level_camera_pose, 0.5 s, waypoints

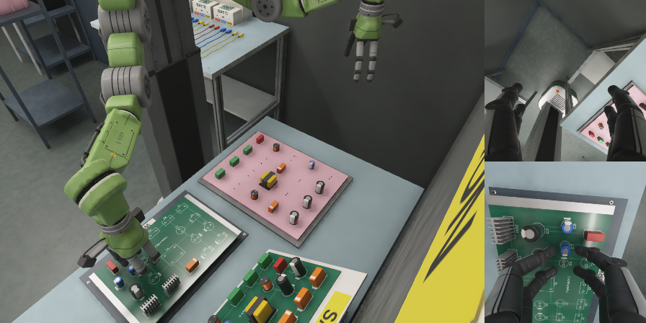R -252 651 344, 0 100 0, -83 0 56, 29, tips 18 -22 146, 18 23 147, -18 21 147, -18 -21 147. L 328 490 881, 0 100 0, -5 0 -100, 126, tips 18 74 147, 18 -74 147, -18 -74 147, -18 74 147. Base. Camera 682, -2 71 70, 100 3 0
R437663336500600500417500556029t500500500i500500500m500500500r500500500 L582622470500600500495500400126t500500500i500500500m500500500r500500500 B500500500

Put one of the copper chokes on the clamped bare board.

R449655349500600500417500556027i500499500m500501500r500499500
